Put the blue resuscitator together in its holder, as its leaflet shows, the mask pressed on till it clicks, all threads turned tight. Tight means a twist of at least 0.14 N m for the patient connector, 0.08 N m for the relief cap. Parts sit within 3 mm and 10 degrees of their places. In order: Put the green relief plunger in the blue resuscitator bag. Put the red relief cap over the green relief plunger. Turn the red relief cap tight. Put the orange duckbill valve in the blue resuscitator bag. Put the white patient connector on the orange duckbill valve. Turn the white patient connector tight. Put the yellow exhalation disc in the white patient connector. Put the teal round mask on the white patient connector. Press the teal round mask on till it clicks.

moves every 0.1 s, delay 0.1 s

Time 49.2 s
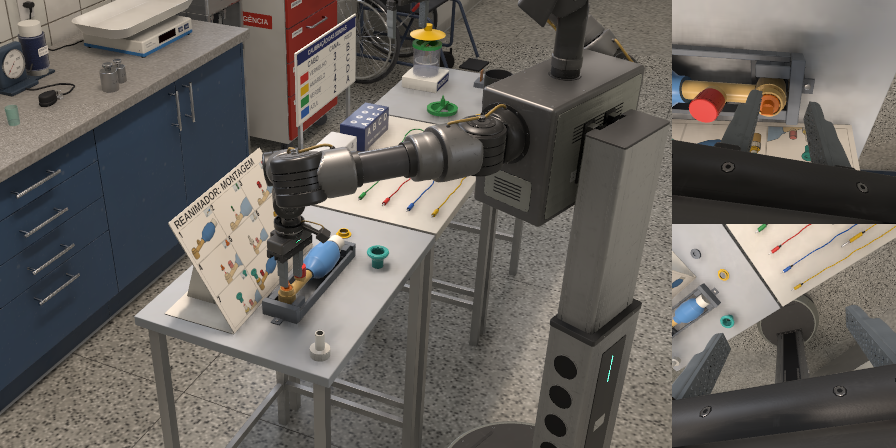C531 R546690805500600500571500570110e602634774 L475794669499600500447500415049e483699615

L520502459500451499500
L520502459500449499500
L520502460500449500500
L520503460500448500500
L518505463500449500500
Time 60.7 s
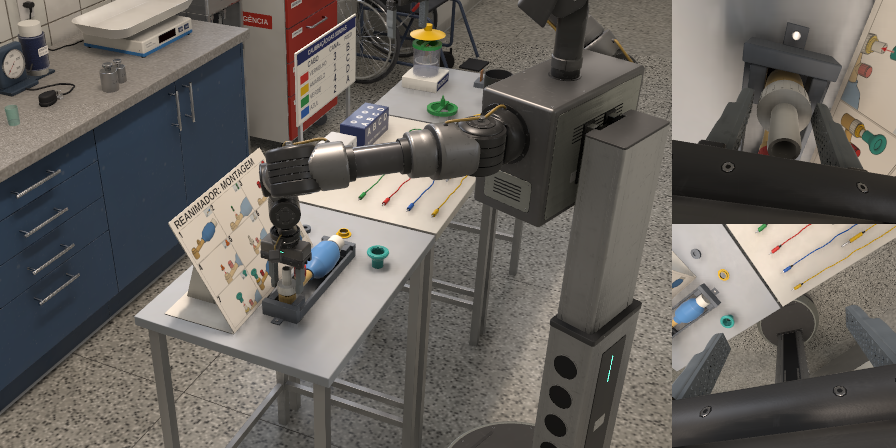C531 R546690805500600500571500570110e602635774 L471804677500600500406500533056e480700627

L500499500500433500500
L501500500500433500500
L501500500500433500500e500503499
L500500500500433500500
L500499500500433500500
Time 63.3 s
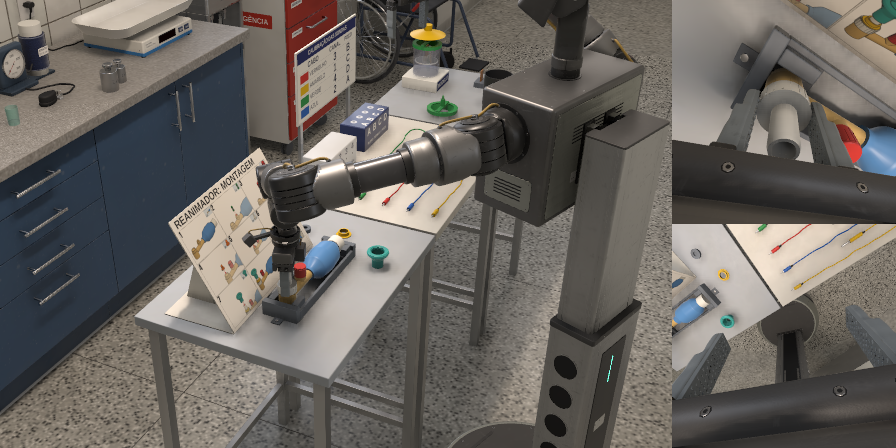C531 R546690805500600500571500570110e602634774 L471804677500600500511500599045e482710623

L501499500500537500500e499495501
L500500500500557500500
L500500500500566500500
L500500500500567500500
L500500500500567500500e499494501
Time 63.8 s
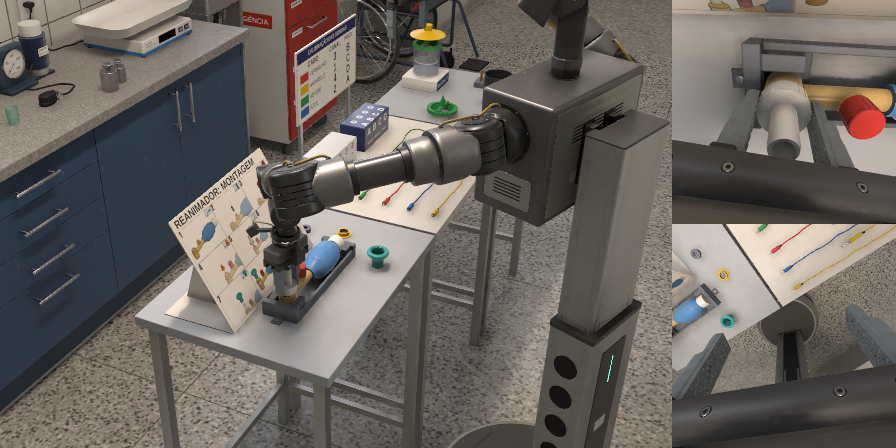C531 R546690805500600500571500570110e602634774 L471804677500600500567500574045e481709623

L500500500500567500500
L501500500500567500500
L501500500500568500500
L501500500500568500500e499495502
L500500500500568500500
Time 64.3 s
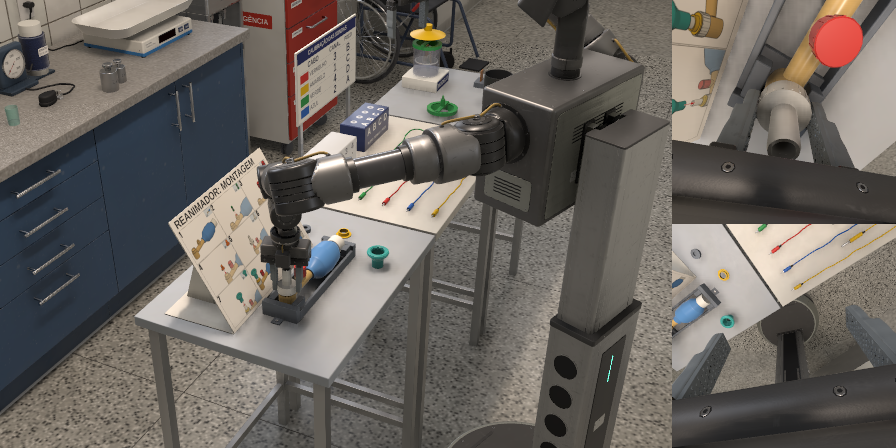C531 R546690805500600500571500570110e602634774 L471804677500600500596500473045e481707624

L500500500500567500500
L500500500500566500500
L500500500500567500500e498493504
L500500500500567500500
L500500500500568500500
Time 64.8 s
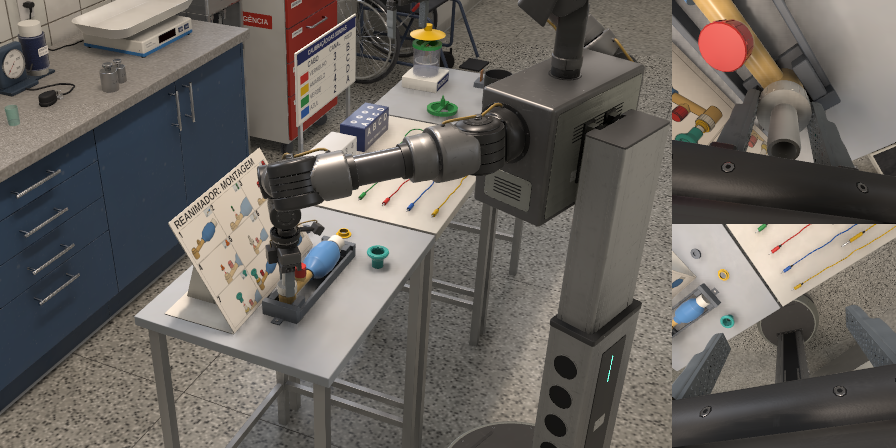C531 R546690805500600500571500570110e602634774 L471804677500600500518500402045e481705625

L500500500500567500500
L500500500500567500500
L500500500500567501500e499493503
L501500500500567501500
L501500500500567500500
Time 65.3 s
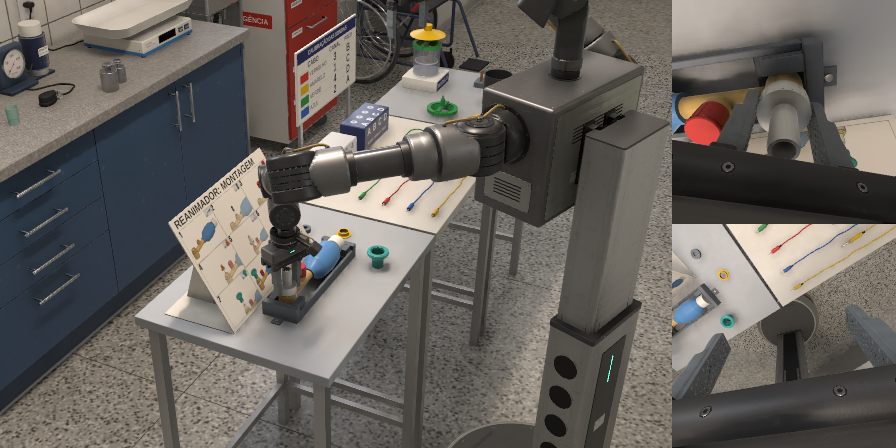C531 R546690805500600500571500570110e602635773 L471804677500600500419500441045e480702626

L500500500500567500500
L500500500500567500500
L500500500500567500500e499494504
L500500500500567500500
L500500500500567500500
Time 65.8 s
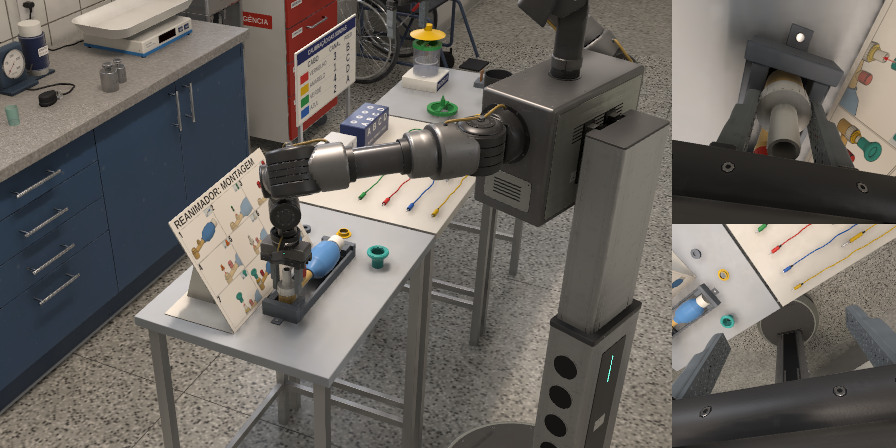C531 R546690805500600500571500570110e602634774 L471805677500600500411500546045e480700628

L500500500500553500500
L501500500500530500500
L501500500500510500500
hold
hold
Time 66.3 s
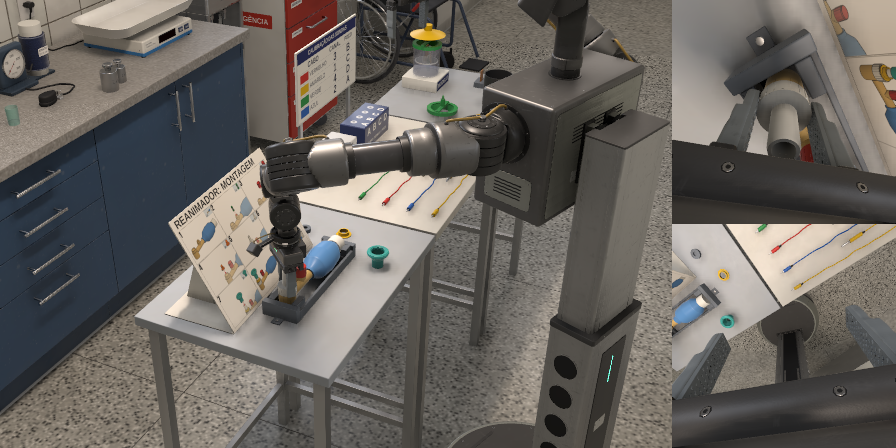C531 R546690805500600500571500570110e602634774 L471805677500600500463500593045e479698629

L500500500500500500511
hold
hold
hold
L500500500500496500500
